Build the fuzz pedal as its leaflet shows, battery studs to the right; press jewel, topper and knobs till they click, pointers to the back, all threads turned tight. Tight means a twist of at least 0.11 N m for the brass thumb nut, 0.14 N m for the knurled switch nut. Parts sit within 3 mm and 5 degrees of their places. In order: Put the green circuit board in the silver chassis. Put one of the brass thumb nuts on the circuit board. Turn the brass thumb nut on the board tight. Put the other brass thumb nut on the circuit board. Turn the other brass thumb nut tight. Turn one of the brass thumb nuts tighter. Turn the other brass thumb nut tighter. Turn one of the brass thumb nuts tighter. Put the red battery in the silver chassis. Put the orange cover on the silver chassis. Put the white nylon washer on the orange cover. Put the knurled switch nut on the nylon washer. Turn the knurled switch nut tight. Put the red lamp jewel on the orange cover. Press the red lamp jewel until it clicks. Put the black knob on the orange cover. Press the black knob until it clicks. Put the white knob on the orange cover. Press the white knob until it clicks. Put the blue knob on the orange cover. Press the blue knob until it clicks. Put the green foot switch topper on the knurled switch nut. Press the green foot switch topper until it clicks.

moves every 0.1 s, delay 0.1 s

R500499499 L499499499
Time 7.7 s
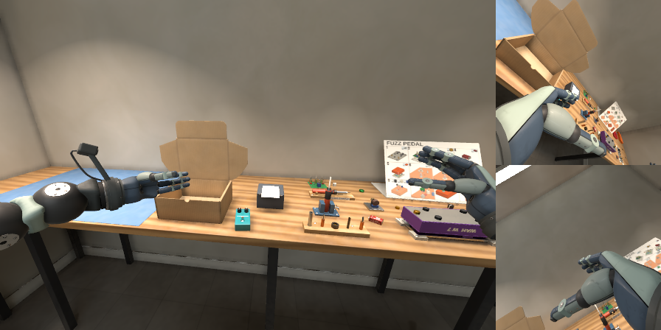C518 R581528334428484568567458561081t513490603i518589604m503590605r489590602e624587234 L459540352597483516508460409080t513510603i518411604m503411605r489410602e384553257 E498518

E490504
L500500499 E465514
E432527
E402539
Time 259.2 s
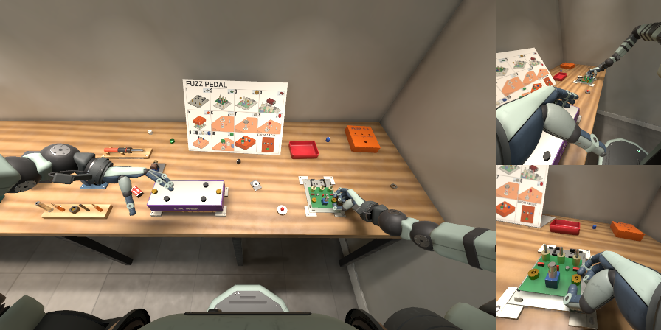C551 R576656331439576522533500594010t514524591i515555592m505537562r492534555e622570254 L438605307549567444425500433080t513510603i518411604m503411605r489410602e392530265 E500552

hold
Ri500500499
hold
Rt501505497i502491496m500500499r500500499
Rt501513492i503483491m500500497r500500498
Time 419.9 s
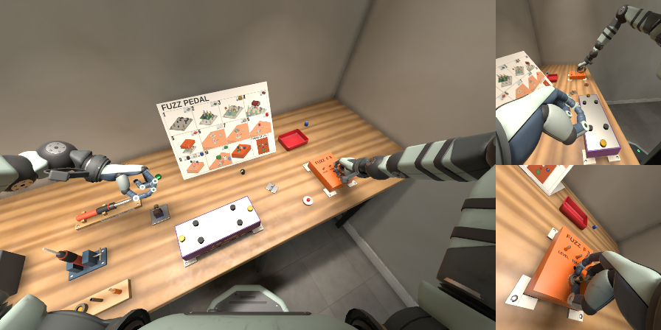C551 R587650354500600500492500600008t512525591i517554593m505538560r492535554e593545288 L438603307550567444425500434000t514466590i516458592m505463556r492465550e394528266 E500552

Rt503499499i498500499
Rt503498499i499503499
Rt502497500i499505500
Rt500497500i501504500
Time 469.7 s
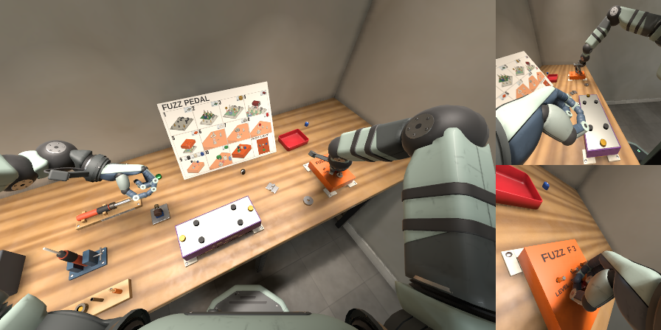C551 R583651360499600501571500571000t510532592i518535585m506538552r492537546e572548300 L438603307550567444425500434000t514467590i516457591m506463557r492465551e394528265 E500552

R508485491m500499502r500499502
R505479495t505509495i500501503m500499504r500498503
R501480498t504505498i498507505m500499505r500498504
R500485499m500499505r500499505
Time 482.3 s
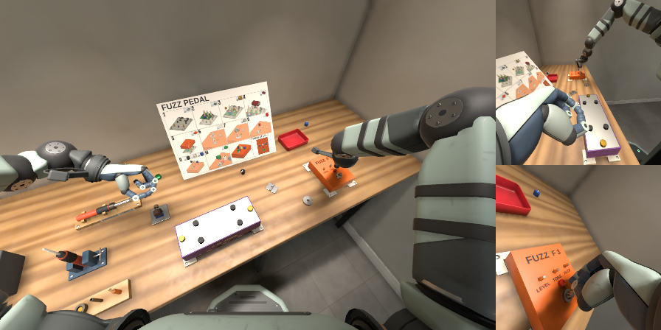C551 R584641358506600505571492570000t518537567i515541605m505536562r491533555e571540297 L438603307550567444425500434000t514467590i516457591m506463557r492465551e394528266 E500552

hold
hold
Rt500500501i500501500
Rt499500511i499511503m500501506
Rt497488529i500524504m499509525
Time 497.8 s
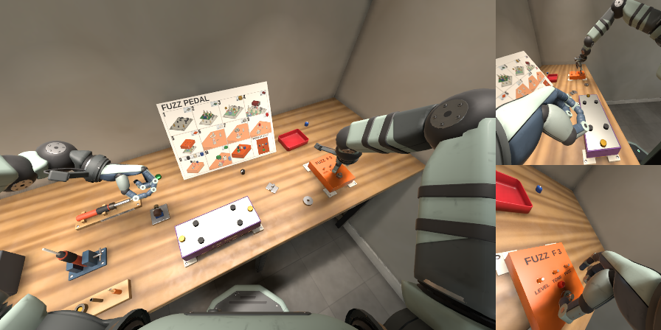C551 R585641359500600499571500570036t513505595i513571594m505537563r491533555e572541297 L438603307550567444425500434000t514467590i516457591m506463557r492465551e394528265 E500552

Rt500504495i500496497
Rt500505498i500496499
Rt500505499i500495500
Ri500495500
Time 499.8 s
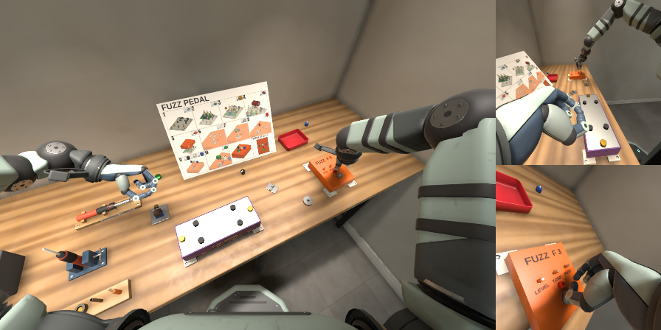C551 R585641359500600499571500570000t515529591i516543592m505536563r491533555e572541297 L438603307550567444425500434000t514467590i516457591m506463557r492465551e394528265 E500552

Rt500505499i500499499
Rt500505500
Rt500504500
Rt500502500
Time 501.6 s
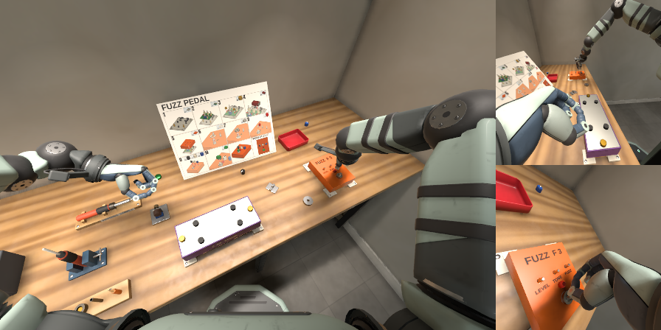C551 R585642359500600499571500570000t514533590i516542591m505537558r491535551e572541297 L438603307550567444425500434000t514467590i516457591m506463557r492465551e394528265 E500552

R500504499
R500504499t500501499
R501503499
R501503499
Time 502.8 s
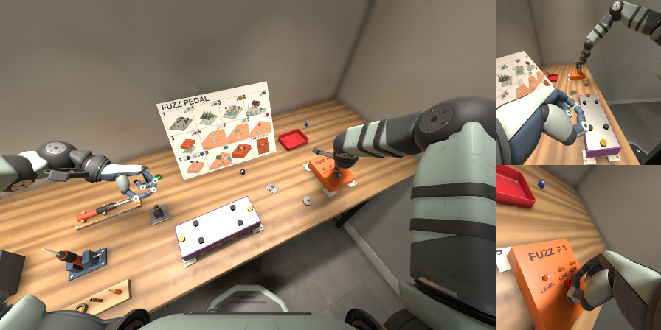C551 R585646359500600499571500570000t514533590i516542591m505537557r491535551e572544299 L438603307550567444425500434000t514467590i516457591m506463557r492465551e394528265 E500552

R501502499
R502505499
R502506499
R501504499
R500504498
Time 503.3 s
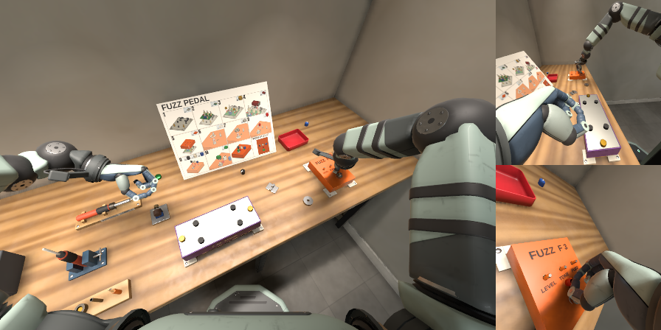C551 R585649359500600499571500570000t514533590i516542591m505537557r491535551e572546299 L438603307550567444425500434000t514467590i516457591m506463557r492465551e394528265 E500552

R500504498
R500505498t501504499i501497499
R500506498t501508497i501494497m500500499r500500499
Rt502511495i502491495m500500498r500501498
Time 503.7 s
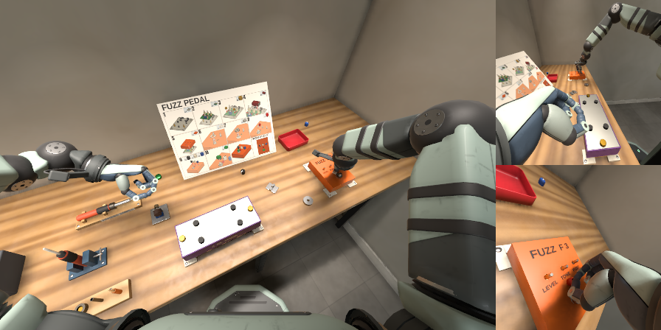C551 R585649360501600500571500570000t514533589i517542590m505537557r491535551e572546300 L438603307550567444425500434000t514467590i516457591m506463557r492465551e394529266 E500552

Ri501490494m500500497
R501506498r500501498
R501506497m500501498r500501498
hold
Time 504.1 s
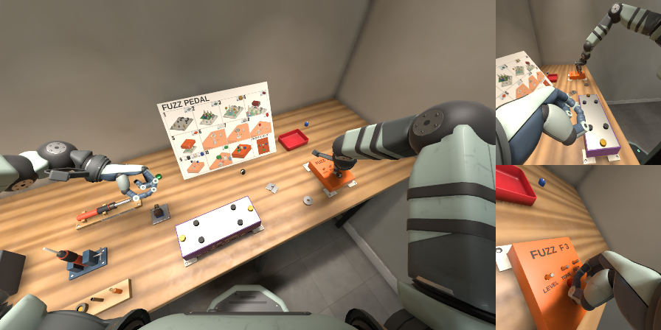C551 R585649360501600500571499570000t514534589i517542590m505537554r491536548e572546300 L438603307550567444425500434000t514467590i516457591m506463557r492465551e394529266 E500552

R501508497m500501499
R501509496r500500499
R500511496498500501500m500500499
R500513496
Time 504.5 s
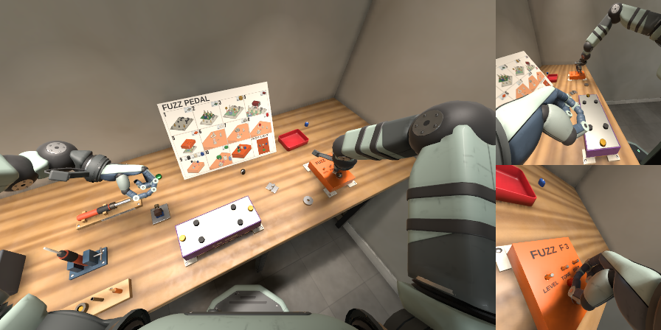C551 R585649360500600500571500570000t514534589i517542590m505538553r491536547e573547300 L438603308550567444425501434000t514467590i516457591m506463557r492465551e395529266 E500552

R500514496
R500515495
hold
hold
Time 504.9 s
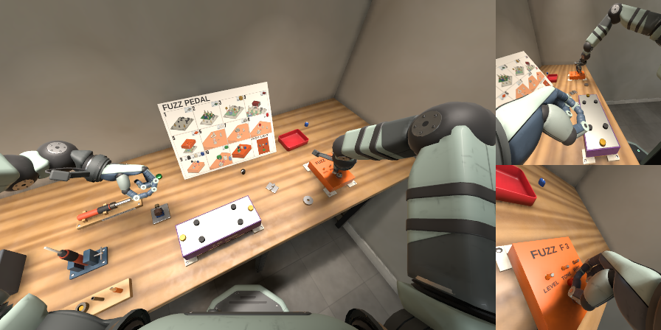C551 R586650361500600500571499570000t514534588i517542589m505538553r491536547e573547301 L438603308550567444425501434000t514467590i516457591m506463557r492465551e395529267 E500552

R501517495497500500500
R501518495
R500518494
R500519494i501490496
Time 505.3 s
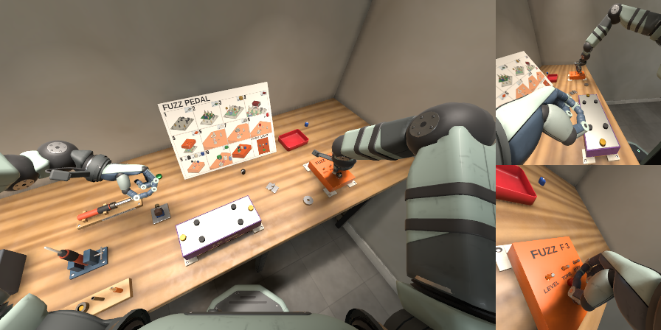C551 R586650361501600500571499570000t514534588i517542589m505538553r491536547e573548302 L438603308550567445425501434000t514467590i516457591m506463557r492465551e395529267 E500552

R500521494
R500522494
hold
hold
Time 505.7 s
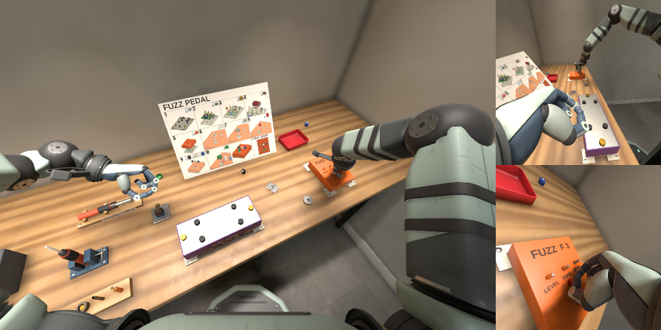C551 R586650361501600501571499570000t514534588i517542589m505538553r491536547e573548302 L438603308550567445425501434000t514467590i516457591m506463557r492465551e395529268 E500552

R500513496
R500503497499499501500
R500491498
R499481498
R499477498501500499500t503511494i502491494
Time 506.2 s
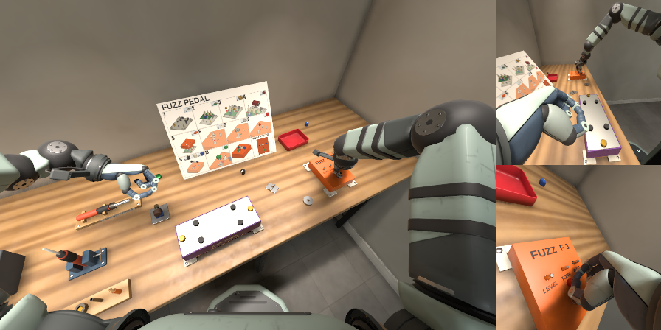C551 R585647359499600499571501571000t514534590i517541591m505538553r491536547e572543298 L438603307549567444425500434000t514467590i516457591m506463557r492465551e394528265 E500552

R499482497i502491493
R500491498
hold
hold
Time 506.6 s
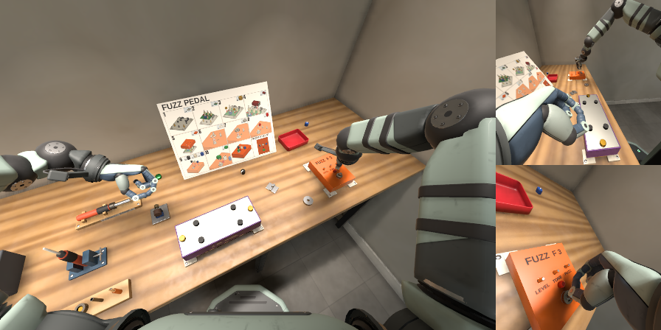C551 R585641359500600500571500571000t514534590i516541591m505538553r491536547e572540297 L438603307550567444425500434000t514467590i516457591m506463557r492465551e394528266 E500552

R501500499t503511494i502491494 L501499499
Rt502507500i500498503m500500501
Rt501491511i497518514m500500503r500499502
Rt499469514i496539514m500499504r500498505
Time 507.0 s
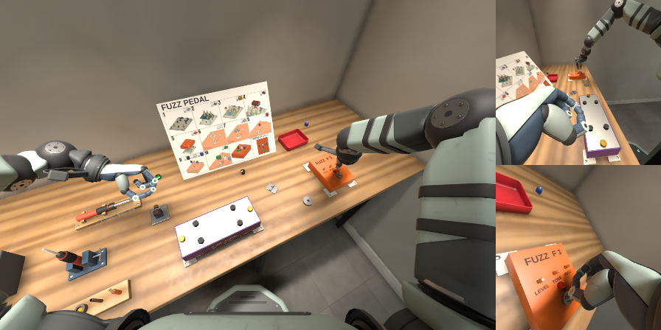C551 R585641359500600500571500571000t514533594i515545598m505538554r491536547e572540297 L438603307550567444425500434000t514467590i516457591m506463557r492465551e394528265 E500552

Rt498460510i497539507m500499504r500498506
Rt499467502i500527499m500499507r500498506
Rt500481498i501513498m500500505r500499504
Ri500507498m500500504
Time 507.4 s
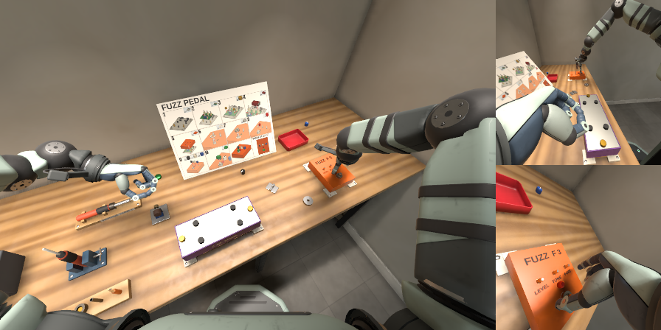C551 R585641359500600500571500571056t513493604i513586605m505536561r491533554e572540296 L438603307550567444425500434000t514467590i516457591m506463557r492465551e394528265 E500552

hold
hold
R500497499t500506501i500498501
R500494499t500510501i500495501
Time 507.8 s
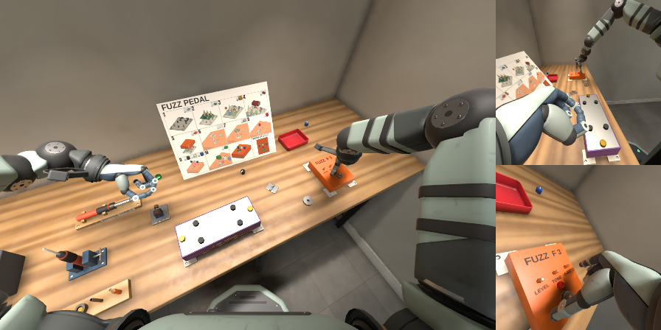C551 R585641359500600500571500571058t513491604i513586605m505536562r491533555e572540296 L438603307550567444425500434000t514467590i516457591m506463557r492465551e394528265 E500552

R500491499t500512501i500492501
R500489499t500511500i500490500
R497482499500499500500t500511500i500490500
R491478499501496501500t500511500i500490500
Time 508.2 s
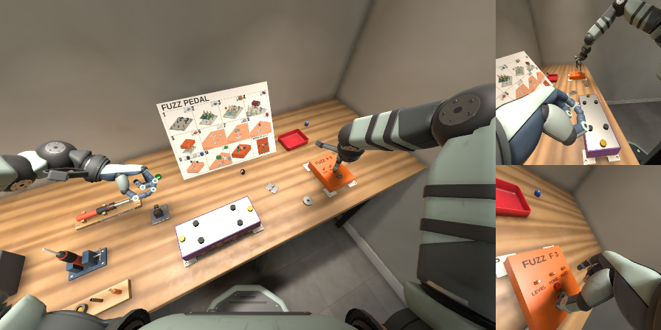C551 R584636359500600500570500571037t513505604i513574606m505536562r491533555e572536294 L438603307550567444425500434000t514467590i516457591m506463557r492465551e394528265 E500552

R477486500502491503500t500506500i500490500
R463498500503486504500t500504500i500495500
R456504501503483504500t500503500i500497500
R454506502503482505500i500497500
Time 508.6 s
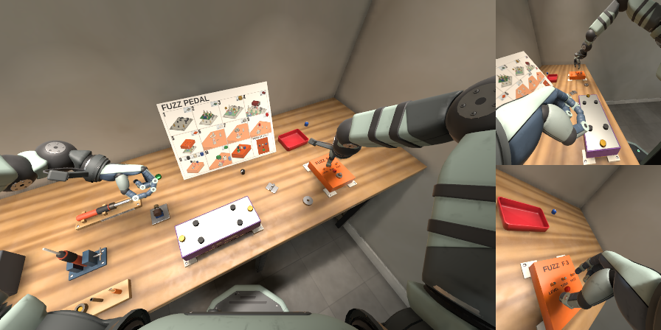C551 R567633360494600504553500585025t513513605i513566606m505536562r491533555e571533293 L438603307550567444425500434000t514467590i516457591m506463557r492465551e394528265 E500552

R453506502503482505500t500499500i500498500
R454506502502482505500t500505500i501492499m500500499
R454506502502482506500t500501500i500499500m500501500
R455506502502482506500t500503499i500497499
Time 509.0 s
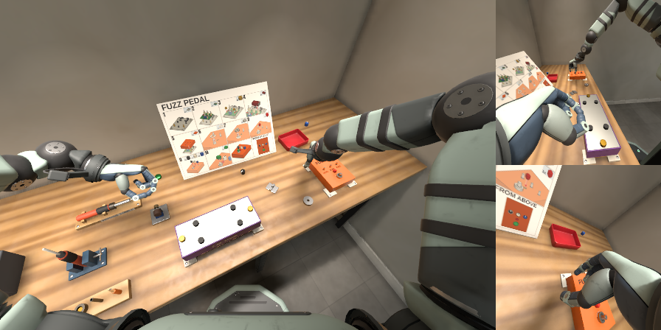C551 R549636362486599504531500595020t513515605i513560605m505536562r491533555e568534295 L438603307550567444425500434000t514467590i516457591m506463557r492465551e394528265 E500552

R455506502501482506500t499500500i500503500m500500501
R455506502501483506500i500502500
R454507502501483506500
R455508503500482506500
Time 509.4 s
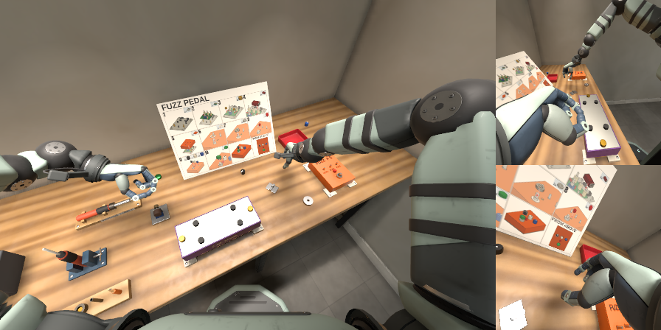C551 R525639363476597500501500600022t512515605i513563605m505537563r491533555e564539298 L438603307550567444425500434000t514467590i516457591m506463557r492465551e394528265 E500552

R455509502500482506500
R456510502500483506500
R460511502499484505500
R464510502499486504500
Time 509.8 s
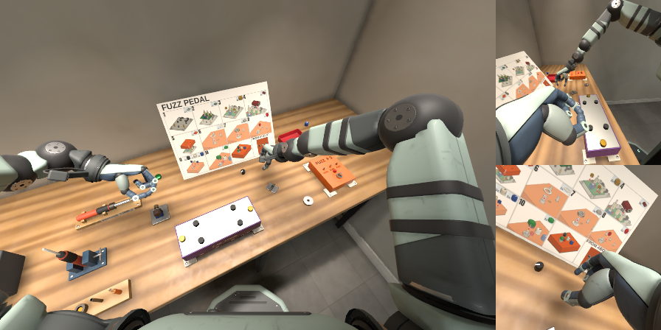C551 R508643364470595493478500598022t512515605i513563605m505537563r491533555e558547303 L438603307550567444425500434000t514467590i516457591m506463557r492465551e394528265 E500552

R474508501500490503500
R483505500500493503500
R492502499
hold
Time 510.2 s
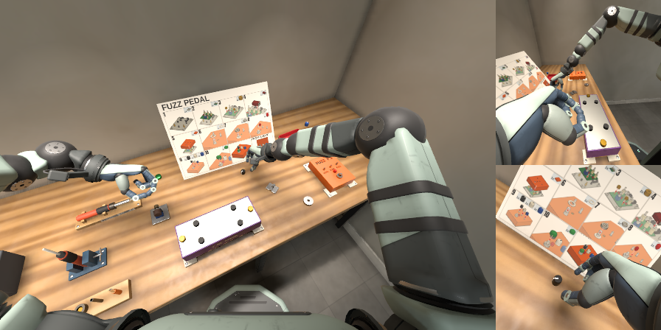C551 R499646365468594489468500595022t512515605i513563605m505537563r491533555e555553305 L438603307550567444425500434000t514467590i516457591m506463557r492465551e394528265 E500552

R501499499500500500500
hold
hold
R495506501500501500500t501502500i500499500
R490514502500503500500t501504500i500497500m500500499
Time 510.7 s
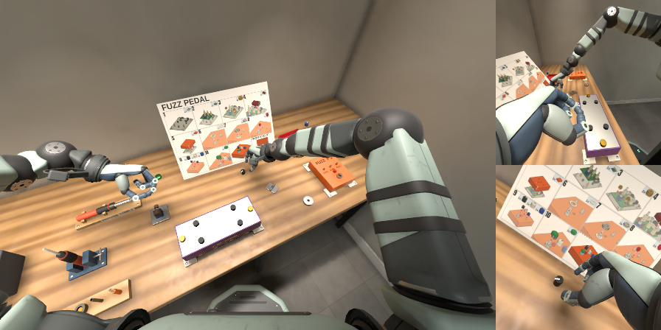C551 R498647365468594489468500595021t512516605i513563605m505537563r491533555e554554305 L438603307550567444425500434000t514467590i516457591m506463557r492465551e394528265 E500552

R489518502t501510498i501491498m500500498r500501499
R490518501500502500500t500502500i500499500m500500499r500501500
R494517499t499498500m500500501r500500501
R497513498i499504501m500500501
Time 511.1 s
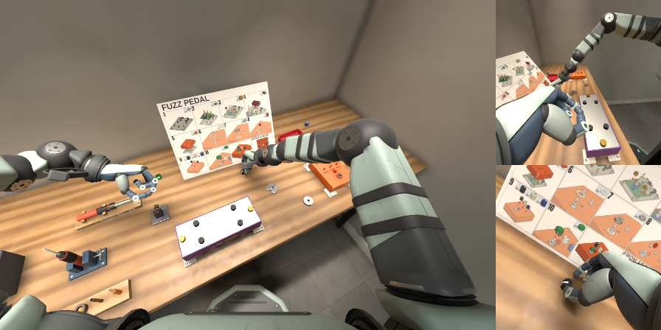C551 R494655366468594490471501596015t513520604i513560605m505537562r491534555e550561307 L438603307550567444425500434000t514467590i516457591m506463557r492465551e395528265 E500552

R499507498t500497500
hold
R501499499
hold
Rt500502500i500498500
Rt500505500i500495500
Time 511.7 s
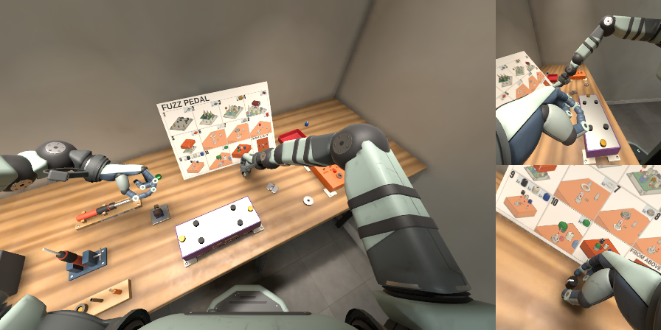C551 R493657366468594490471500596018t513518604i513561605m505537562r491534556e549563307 L438603307550567444425500434000t514467590i516457591m506463557r492465551e394528265 E500552

Ri500495500
Rt500504500i500495500
Rt500504500i500495500
Ri500495500
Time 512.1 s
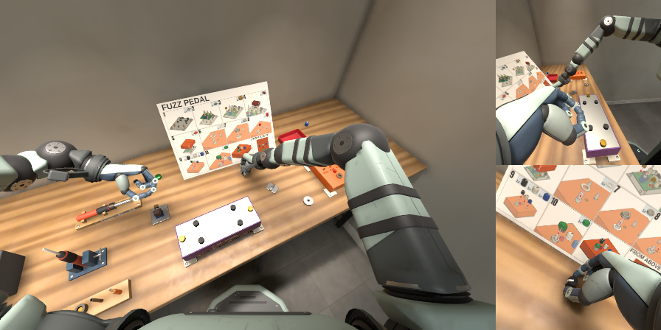C551 R493657366468594490471500596009t513523604i513554606m505537562r491534556e549563307 L438603307550567444425500434000t514467590i516457591m506463557r492465551e394528265 E500552

Rt500503500i501495500
Rt500501500i500498499
Rt500505499i501494498m500500499r500500499
Rt501510497i501491497m500500497r500500497
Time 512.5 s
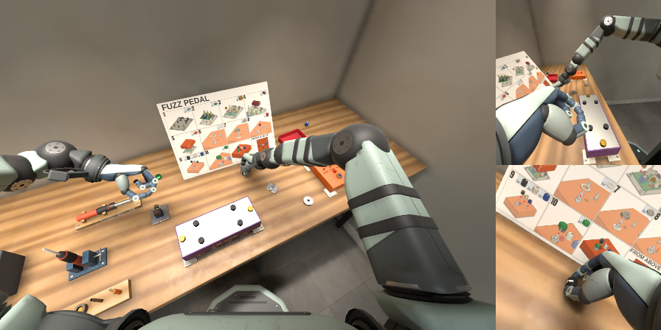C551 R493657366468594490471500596008t513524604i513552605m505537562r491534555e549563307 L438603307550567444425500434000t514467590i516457591m506463557r492465551e394528265 E500552

Rt501511497i501490497
Rt501511497m500500497r500500497
Rm500500497
Rr500500498
Rm500500497r500500498
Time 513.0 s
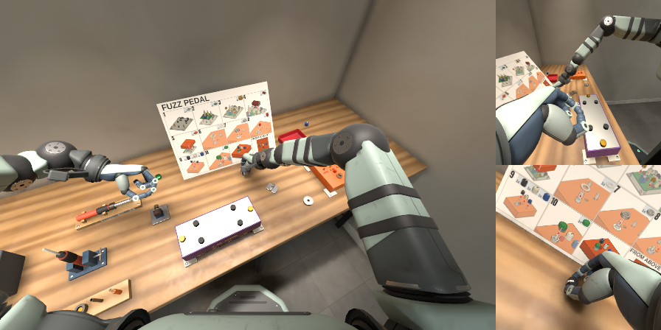C551 R493657366468594490471500596006t513525604i513551605m506537557r491534551e549563307 L438603307550567444425500434000t514467590i516457591m506463557r492465551e394528265 E500552

hold
R501497499m500500497r500501498
R501494499
R501491499
R501487499m500501498r500501498
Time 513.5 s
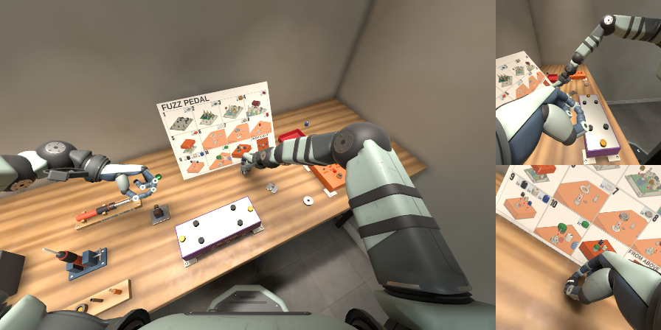C551 R493655366468594490471500596007t513525604i513551605m506537554r491535549e549561307 L438603307550567444425500434000t514467590i516457591m506463557r492465551e394528265 E500552

R503481498500501501500
R506475499500503501500
R514477498500509500500
R522482497500515500500e514483495
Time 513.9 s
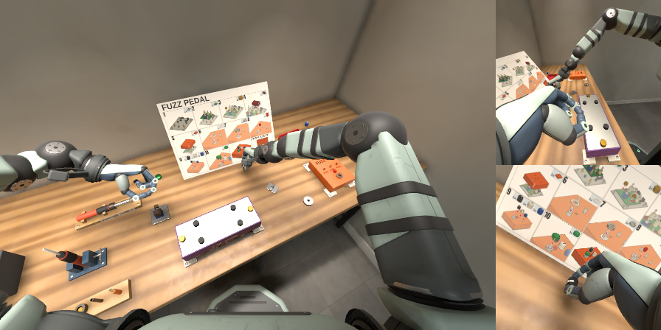C551 R496646366466594492477500597007t513525604i513551605m506538552r491535547e552553305 L438603307550567444425500434000t514467590i516457591m506463557r492465551e394528265 E500552

R526485497500518500500e514485495
R527488497500518500500
R527490497500517500500
R527491497500518500500
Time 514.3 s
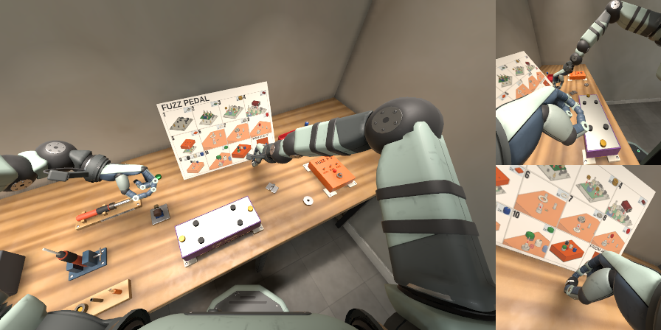C551 R509640365465594502507500600007t513525604i513551605m506538552r491535547e557546302 L438603307550567444425500434000t514467590i516457591m506463557r492465551e394528265 E500552

R526491497500518500500
R526493496500518500500
R527494496500518500500
R527495497500518500500
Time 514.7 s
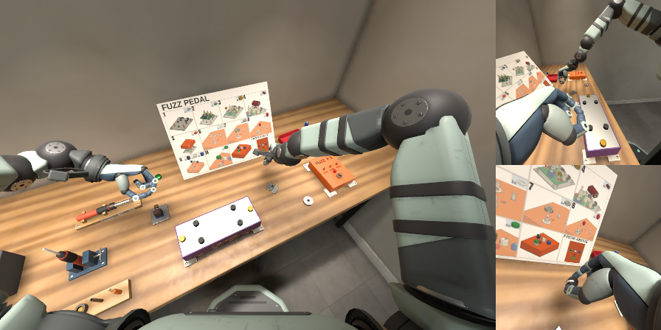C551 R519638364467594510531500595007t513525604i513551605m506538552r491535547e560542300 L438603307550567444425500434000t514467590i516457591m506463557r492465551e394528265 E500552

R526496498500518500500
R526497497500518500500
R526497497500518499500
R526496497500518499500
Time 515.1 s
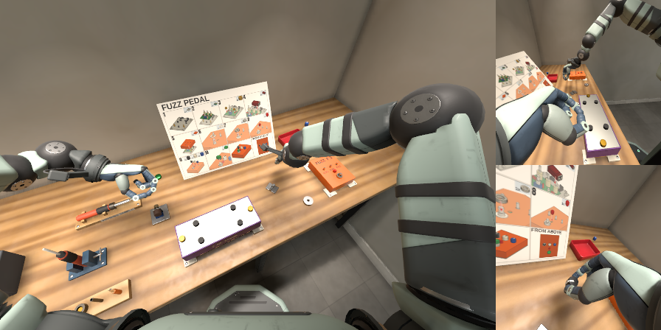C551 R530637364471594519556500583007t513525604i513551605m506538552r491535547e560540299 L438603307550567444425500434000t514467590i516457591m506463557r492465551e394528265 E500552

R526496497500518500500
R526496497500518500500
R526496497500518500500
R526497497500518500500
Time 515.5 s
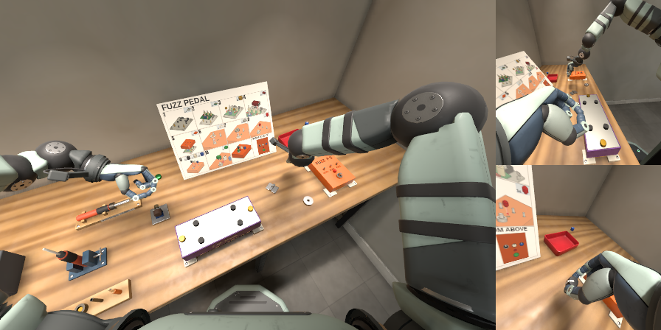C551 R542635363477594526576501564007t513525604i513551605m506538552r491535547e560540299 L438603307550567444425500434000t514467590i516457591m506463557r492465551e394528265 E500552

R526497497500518500500
R526498497500518500500
R526500497500518500500
R526502497500518500500
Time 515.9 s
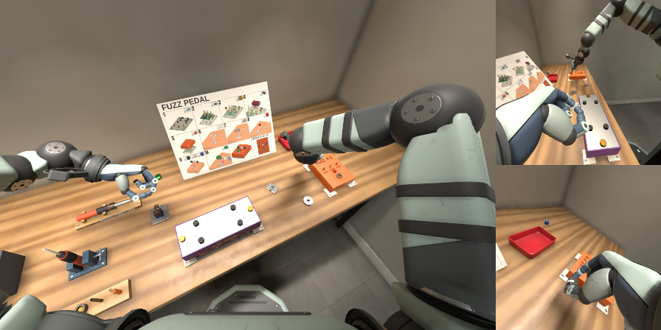C551 R553634362485594531591501541007t513525604i513551605m506538552r491535547e561541300 L438603307550567444425500434000t514467590i516457591m506463557r492465551e394528265 E500552

R526503497500518500500
R526505498500518499500
R525507498500517499500
R524508497500517500500
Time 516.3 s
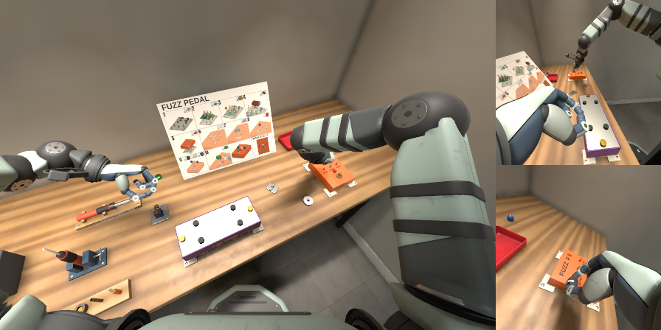C551 R564637362495594534599500515007t513525604i513551605m506538552r491535547e560545302 L438603307550567444425500434000t514467590i516457591m506463557r492465551e394528265 E500552

R523507498500516500500
R520506498500514500500
R516505498500510500500
R511503498501507500500
